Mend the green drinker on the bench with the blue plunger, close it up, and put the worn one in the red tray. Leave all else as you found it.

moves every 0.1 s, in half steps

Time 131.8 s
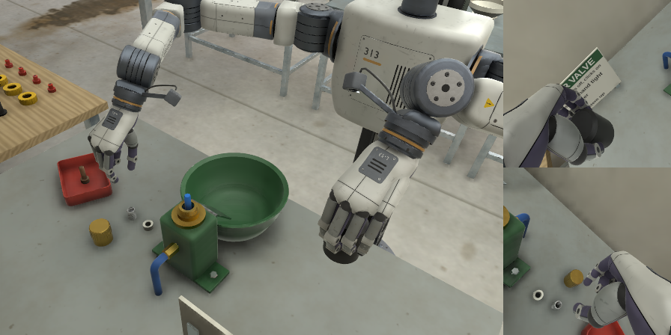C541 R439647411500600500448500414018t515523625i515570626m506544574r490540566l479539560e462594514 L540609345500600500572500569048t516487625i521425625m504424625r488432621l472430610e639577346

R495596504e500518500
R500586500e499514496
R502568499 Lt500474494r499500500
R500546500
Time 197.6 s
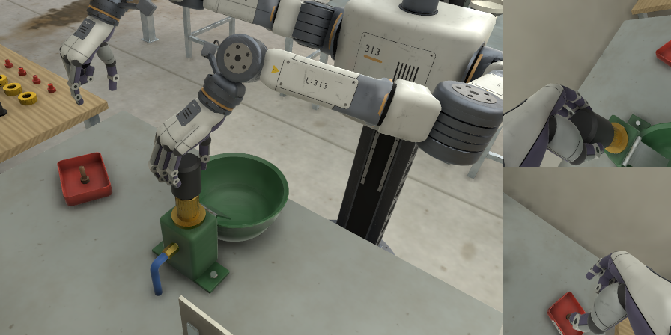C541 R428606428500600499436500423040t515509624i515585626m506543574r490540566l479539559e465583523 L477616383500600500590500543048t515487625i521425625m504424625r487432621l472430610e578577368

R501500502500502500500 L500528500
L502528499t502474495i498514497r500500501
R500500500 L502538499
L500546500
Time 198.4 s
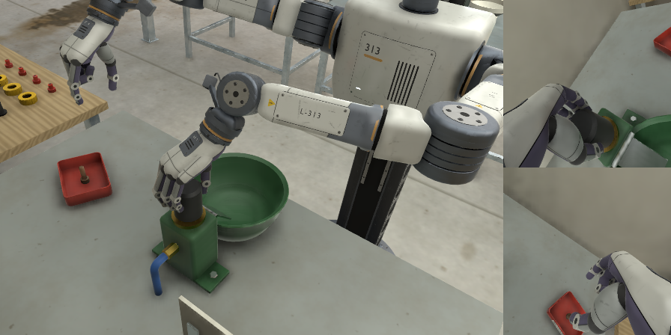C541 R428606428500600499435500424040t515509624i515585626m506543574r490540566l479539559e465583523 L477631383500600500590500543048t515487625i521425625m504424625r487431622l472430610e579585366

Lr500502499
hold
L500500500t502469493i499516496m501512496r500503499
L500504500t504452483i499526492m501517494r501504499
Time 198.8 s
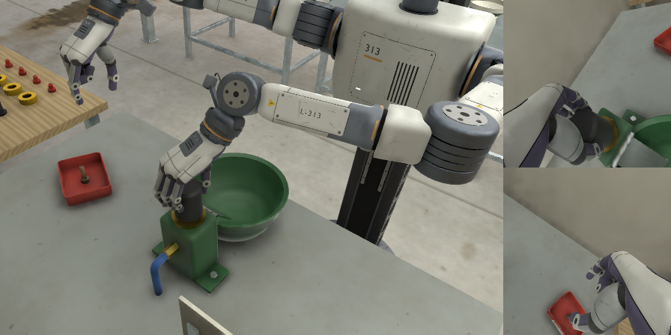C541 R428606428500600499435500424040t515509624i515585626m506543574r490540566l479539559e465583523 L477631383500600500590500543047t515487625i521425625m504424625r487433621l472430610e579585366

L500510500t507440472i499534488m501521493r501505499
L500512500t507440471m501521493r501503499
L500512500t506440470i500535487m501522492r500506499l500501500
L500516500
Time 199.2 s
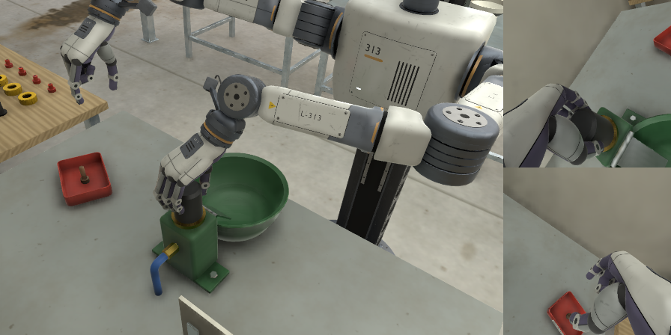C541 R429606428500600499435499424040t515509624i515585626m506543574r490540566l479539559e465583523 L477632383500600500590500543046t517485625i521425625m503424625r487433621l472430610e579585366

L498522501m502523492
L498526501m502523492r501502500
L499530503t506441470i496534488m501521494
L498534501
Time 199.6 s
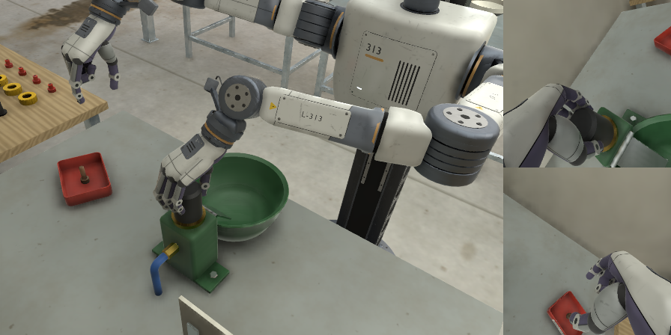C541 R429605428500600499435499424040t515509624i515585626m506543574r490540566l479539559e465583523 L477633383499600499590501543046t516484624i522425625m503423625r487433622l472430610e579586366

L498540501
L499544498501500497500
L497546499
L498550501
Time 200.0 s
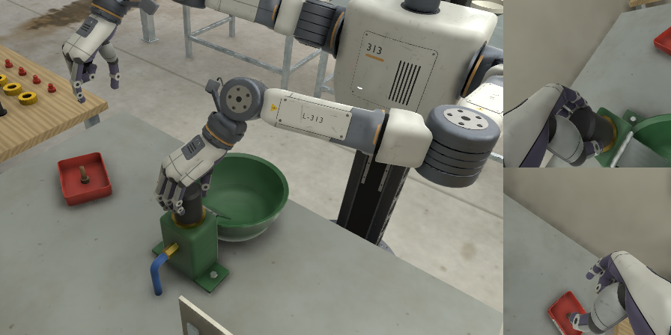C541 R429605429500600499435499424040t515509624i515585626m506543574r490540566l479539559e465583523 L477633383498600499590502543046t515485624i521425625m502424625r487433622l472430610e579587366

L494504496499500498500
hold
hold
Li500533488m502519494r500499500
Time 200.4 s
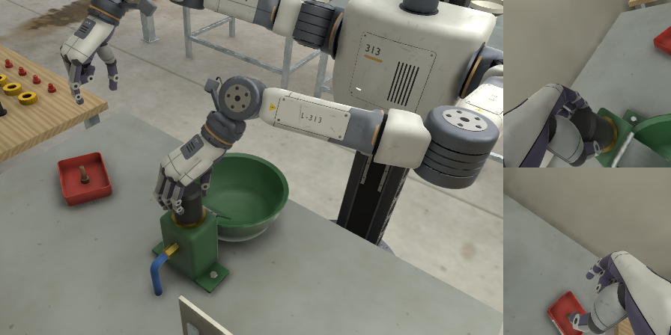C541 R429606428500600499435499424040t515509624i515585626m506543574r490540566l479539559e465583523 L477633383499600499591502542046t516486624i521426625m502425625r487433622l472430610e579586366

hold
hold
L496506499t506440470r501503499
L494502500r501504498
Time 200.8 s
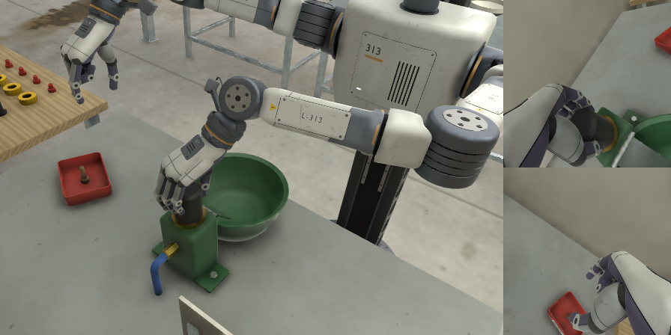C541 R429606428500600499435499424040t515509624i515585626m506543574r490540566l479539559e465583523 L477633383499600499590502543045t516485624i526427625m503424625r487432622l472430610e579586366

L494498500
L496496499r500505499
L496492499r500507498
hold
Lt507439469r500501500
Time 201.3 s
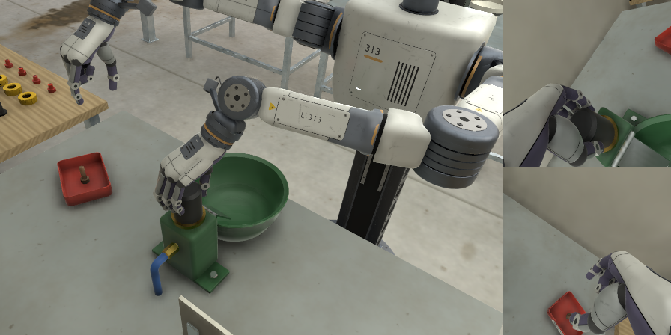C541 R428606428500600499435500424040t515509624i515585626m506543574r490540566l479539559e465583523 L477633383499600499590501543045t516486624i526427625m503425625r487434622l472430610e579586366

hold
hold
Lr501500500
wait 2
L498500501500500500500i494533488m502520494r500502499
hold
Lr501503499
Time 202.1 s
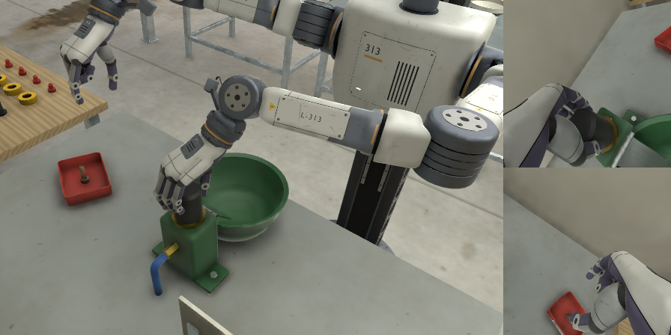C541 R428606428500600499435500424040t515509624i515585626m506543574r490540566l479539559e465583523 L477633383499600498590502543046t516485624i522426625m503424626r487433622l472430610e579586366

L499500498m501521493r501505498
hold
L500500500500500500500
Lr501507498
hold
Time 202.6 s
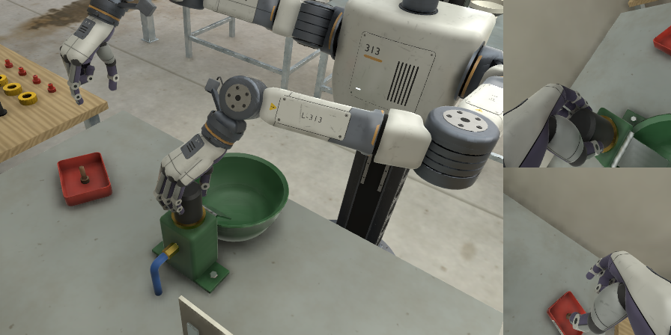C541 R428606428500600499435500424040t515509624i515585626m506543574r490540566l479539559e465583523 L477633383499600498591502542045t516485624i521425625m502424626r487433621l472430610e579586366

hold
Lt506447478i499528491m502517495r501504499
Lt502479496i499511498m501507498r500501500
Lt500501500i500499500m500499500r500499500l500499500
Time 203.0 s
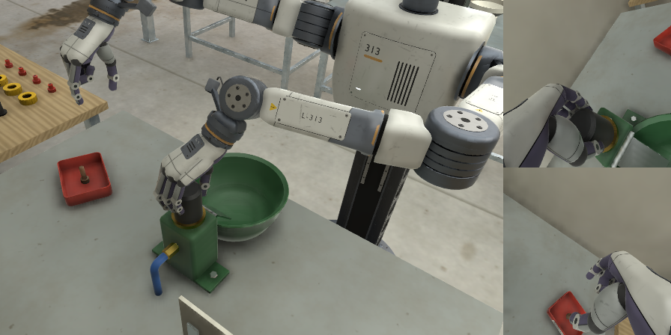C541 R428606428500600499435500424040t515509624i515585626m506543574r490540566l479539559e465583523 L477633383499600499591502542047t517486624i522425626m502424626r487433622l472430610e579586366

Lt499503500i499497500m500497500r500497500l500497500
Lt499504499i499495500m500495500r500495500l500494500
Lt499513499i499485500m501485500r500479500l500482500
Lt499511500i500485500m502487500r501483500l501485500
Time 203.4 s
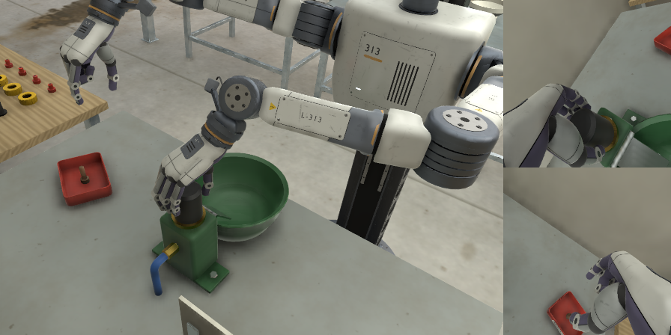C541 R428606428500600499435500424040t515509624i515585626m506543574r490540566l479539559e465583523 L477633383499600498590502543066t516494624i521414626m502414626r487420622l472417610e579586366

Lt499505500i500494499m502495499r501486500
L500498500t500502500i500497499m501498499r501492500l501493498
L497472499502500499500t500500501l500494498
L495440497i500498500
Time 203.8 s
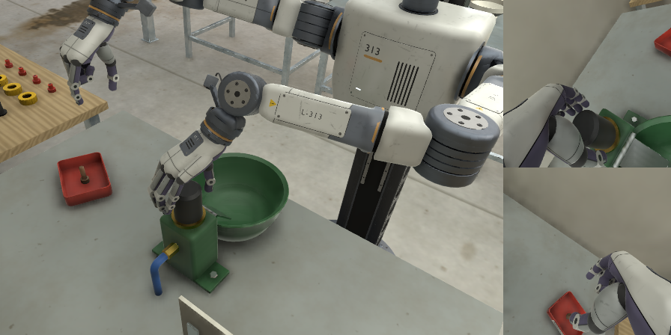C541 R428606428500600499435500424040t515509624i515585626m506543574r490540566l479539559e465583523 L477629383499600499590501543075t515499624i521409625m503409625r488409622l473408608e579586366

L499420498
L510420497t500499500
L532428488500496500500e529460484
L558442477500494500500e548462467
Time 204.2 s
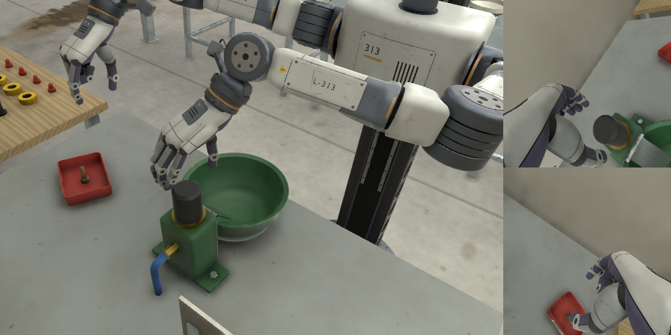C541 R428606428500600499435500424040t515509624i515585626m506543574r490540566l479539559e465583523 L481613381499600499590501544074t515498625i521408625m503409625r488408622l472407608e581578366

L584452466500492500500e569470452
L598462464500490500500e580478449
L596468465500490500500e583484452
R500500500 L586472468500492500500e574484463
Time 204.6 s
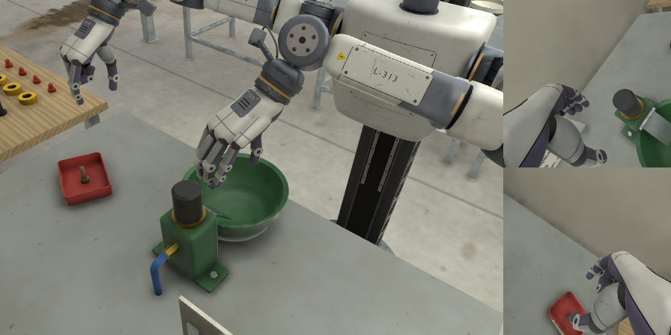C541 R429606428500600499435500424040t515509624i515585626m506543574r490540566l479539559e465583523 L500605374498600499587502550074t515498625i521409625m503409625r488408622l472407608e597573356

L569478473501494497500
L551486481501496497500
L526494489
hold
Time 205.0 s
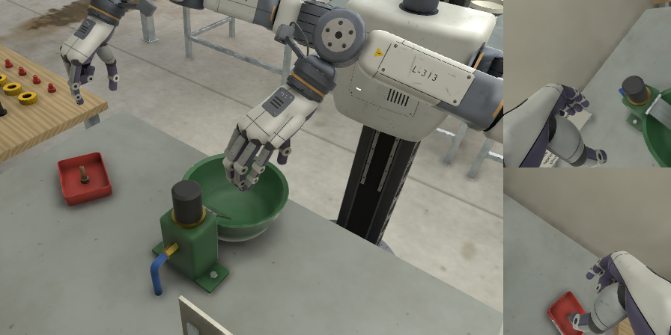C541 R428606428500600499435500424040t515509624i515585626m506543574r490540566l479539559e465583523 L510603371499600499585502552074t515498625i521409625m503409625r488408622l472407608e607571352

L500500500
hold
hold
hold
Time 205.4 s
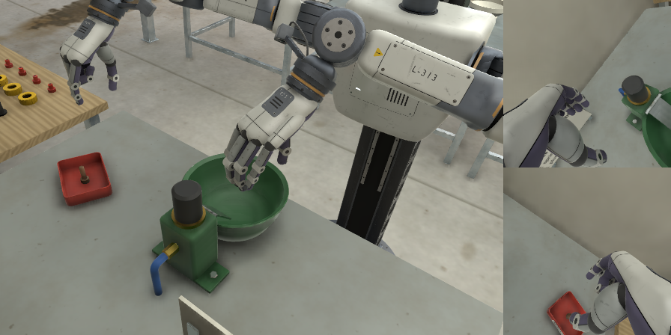C541 R428606428500600499435500424040t515509624i515585626m506543574r490540566l479539559e465583523 L510603371499600499585501552074t515498625i521409625m503409625r488408622l472407608e607571352

hold
hold
hold
hold
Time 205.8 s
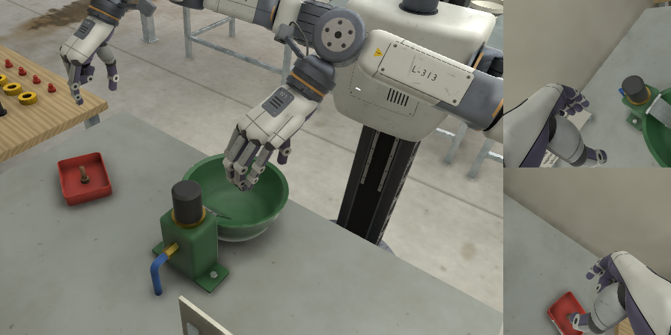C541 R428606428500600499435500424040t515509624i515585626m506543574r490540566l479539559e465583523 L509603371499600499585501552074t515498625i521409625m503409625r488408622l472407608e607571352

done
